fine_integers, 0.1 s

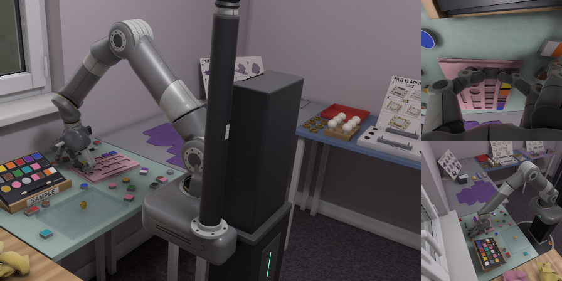R 650 -53 19, 2 -18 -98, 99 -11 4, 23, tips 0 -25 158, 30 119 162, 0 22 160, -30 112 168. Base. Camera -504 877 756, 50 -78 -39, -83 -56 7
65017,-5277,1939,22348,19917,-1619,2349,0,-2527,15804,3034,11865,16217,0,2152,16034,-3034,11163,16769,0,0,0

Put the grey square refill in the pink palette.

65553,-5640,3276,21842,20430,-1558,2816,0,-2727,15804,3034,11904,16197,0,2455,16091,-3034,11763,16262,-8,1,0
